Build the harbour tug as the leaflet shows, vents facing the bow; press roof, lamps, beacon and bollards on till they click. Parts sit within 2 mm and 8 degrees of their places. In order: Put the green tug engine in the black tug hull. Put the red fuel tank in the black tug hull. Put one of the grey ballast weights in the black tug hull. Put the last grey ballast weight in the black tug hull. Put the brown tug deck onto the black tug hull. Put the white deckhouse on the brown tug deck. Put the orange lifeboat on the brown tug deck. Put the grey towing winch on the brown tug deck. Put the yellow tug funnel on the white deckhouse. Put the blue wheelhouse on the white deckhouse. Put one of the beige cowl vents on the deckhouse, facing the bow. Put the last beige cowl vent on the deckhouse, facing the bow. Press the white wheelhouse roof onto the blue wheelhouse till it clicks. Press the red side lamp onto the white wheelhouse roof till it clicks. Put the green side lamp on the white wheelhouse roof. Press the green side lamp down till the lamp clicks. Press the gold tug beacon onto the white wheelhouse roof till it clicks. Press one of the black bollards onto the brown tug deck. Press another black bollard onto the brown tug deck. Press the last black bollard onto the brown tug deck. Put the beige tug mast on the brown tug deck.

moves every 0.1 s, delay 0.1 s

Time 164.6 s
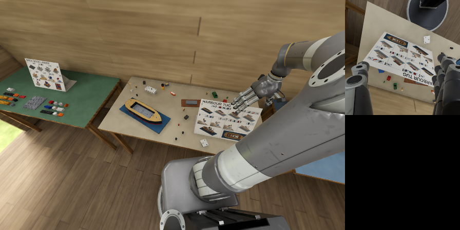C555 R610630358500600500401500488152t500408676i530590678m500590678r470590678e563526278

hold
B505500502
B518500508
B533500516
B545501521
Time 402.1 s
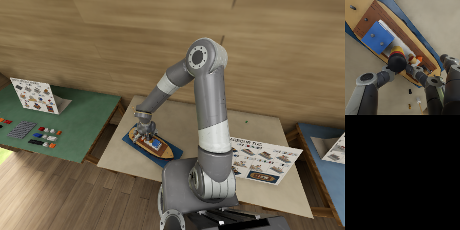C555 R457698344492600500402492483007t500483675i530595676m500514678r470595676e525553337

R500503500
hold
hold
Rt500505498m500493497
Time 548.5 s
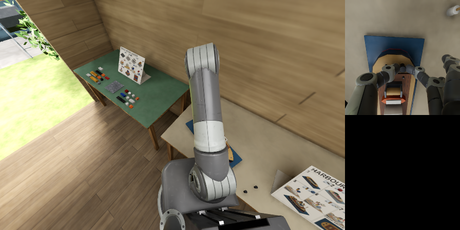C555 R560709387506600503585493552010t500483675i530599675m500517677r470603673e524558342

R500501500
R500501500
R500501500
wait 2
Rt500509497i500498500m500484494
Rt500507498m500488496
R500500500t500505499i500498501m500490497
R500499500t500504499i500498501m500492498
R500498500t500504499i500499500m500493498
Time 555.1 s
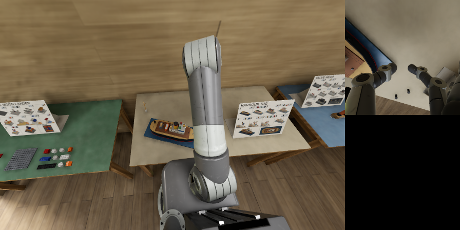C555 R560695387506600503586494551025t500475676i530625657m500523679r470624657e521550334

hold
R503499494t500498500m500502499
R507499486500501500500t500496500m500504499
R513502477500502500500
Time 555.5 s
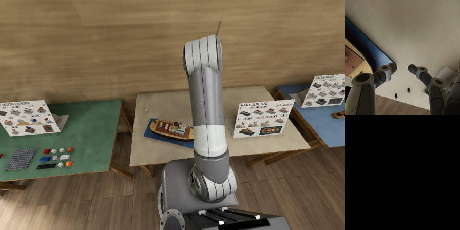C555 R562695385506600503586494551026t500474676i530625657m500524678r470624657e522549333

R517507468500504500500t500498500
R522513459500507500500
R526516452500510500500
R527518448500512500500
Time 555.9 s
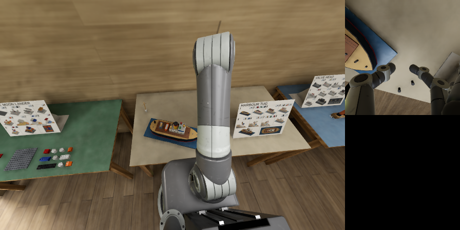C555 R570699370506600503590493544032t500471676i530625657m500527678r470624657e528546331

R527518449500512500500
R523516455500510500500e537500497
R520514462500508500500
R518513466500508500500
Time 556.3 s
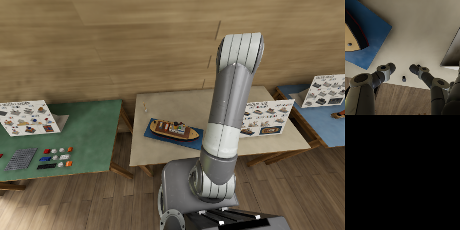C555 R580707349506600502596493528032t500471676i530625657m500527678r470624657e544545330

R516513469500506500500
R514512472500504500500
R514512474500504500500
R512513477500504500500
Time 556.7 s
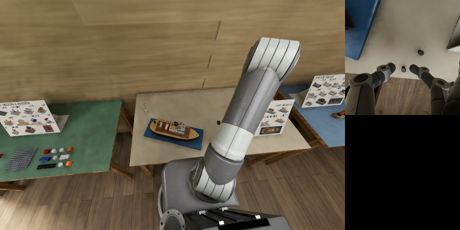C555 R588713336507600501598493520032t500471676i530625657m500527678r470624657e563546326

R511514480
R507510487
R503504494
R500500499
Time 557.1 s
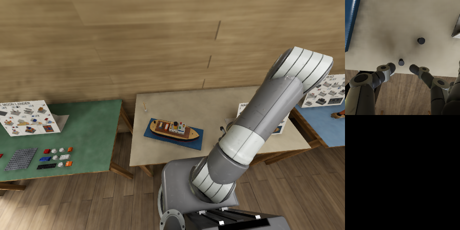C555 R591718328507600501598493517032t500471676i530625657m500527678r470624657e580550319

hold
hold
R500503500
R499507500
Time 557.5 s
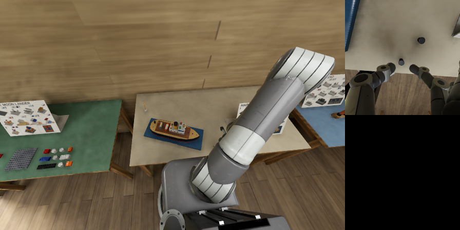C555 R592718328507600501598493517032t500471676i530625657m500527678r470624657e581550319

R500510500
R500511500
R500510500
R499509500
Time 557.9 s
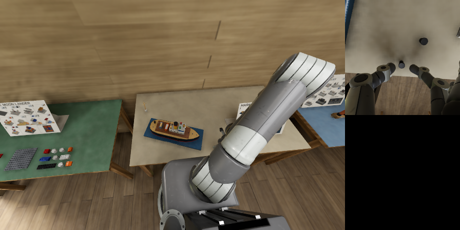C555 R592722328507600501598493517032t500471676i530625657m500527678r470624657e585554319

R499506500
R500504500
R500502500
R500501500
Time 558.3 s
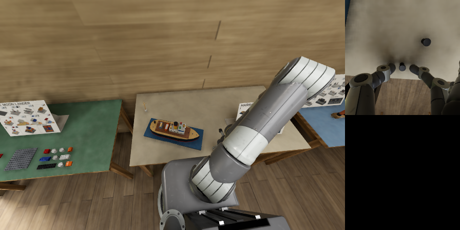C555 R591725328507600501598493517032t500471676i530625657m500527678r470624657e589557320

hold
hold
Rt500505500m500496500
hold
hold
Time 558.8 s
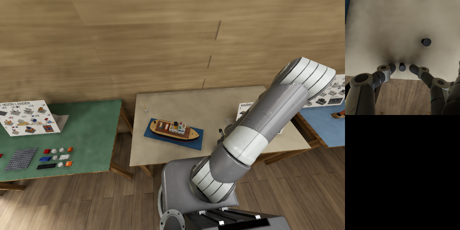C555 R591725328507600501598493517029t500473676i530625657m500525678r470624657e589557319

Rt500504500m500496500
Rt500504500m500496500
Rt500504500m500496500
Rt500504500m500496500
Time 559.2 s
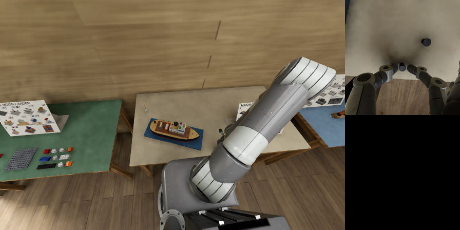C555 R591725328507600501598493517019t500478676i530625657m500521678r470624657e589557319

Rt500504500m500496500
R500497500t500504500m500496500
R500494500t500501499m500497499
R500490500t500506498i500496504m500489496r500496504
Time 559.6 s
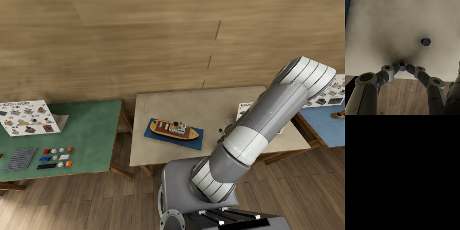C555 R591724328507600501598493517014t500481676i530625657m500518678r470624657e589557319

R499487500t500511495i500493506m500482492r500493506
R499485500t500513494i500493506m500480491r500493506
R500485500t500514494i500492506m500480491r500492506
R501487499i500492506m500480492r500492506
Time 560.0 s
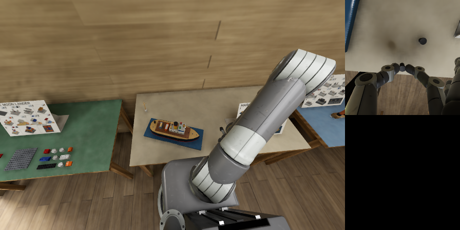C555 R591718328507600501598493517011t500482675i530618662m500516677r470618663e583551319

R500489499t500513495i500492506r500492506
R499494500i500492505r500492505
Ri500492505r500492505
Ri500492505r500494504
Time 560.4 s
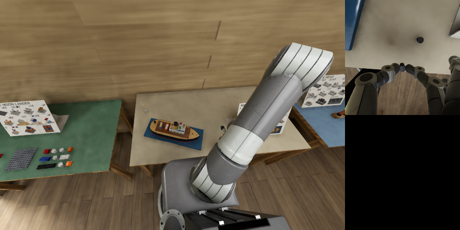C555 R591714328507600501598493517011t500482675i530609669m500516677r470608670e577547318

Ri500492505r500493504
R500499500i500492504r500495503
R499495504r500498501
R497492510i500496502r500498501
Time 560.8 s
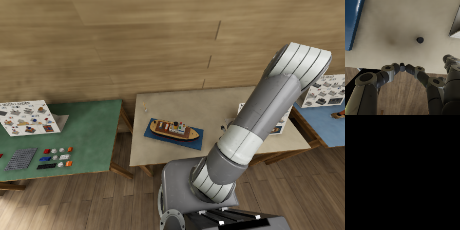C555 R591714328507600501598493517011t500482675i530599674m500516677r470601674e576547319

R493491519500498500500i500496501
R490491527500496500500
R486491536500494500500e457499520
R482491544500492500500e459501517
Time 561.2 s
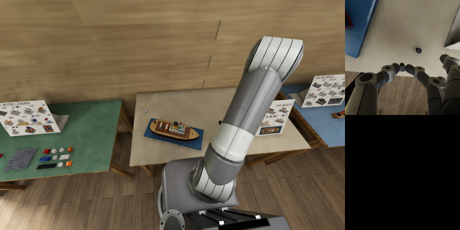C555 R588710338506600502597493521011t500482675i530594676m500516677r470600675e563545324

R474491544499490500500e459500513
R464490538499488499500e456499508
R454489524500488499500e457494499
R446490508501488500500e461490491
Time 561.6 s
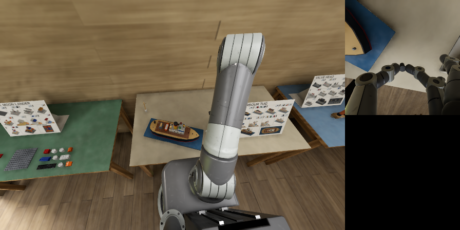C555 R574706356507600502593493537010t500482675i530594676m500516677r470600675e544545330

R447492496501490500500e466489487
R451494492500492500500e471491486
R461499492500495500500e479495491
R473504494
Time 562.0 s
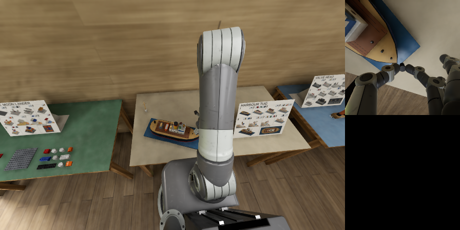C555 R552702354507600504587493549010t500482675i530594676m500516677r470600675e529541325

R486505496
hold
R499500500499499501500
hold
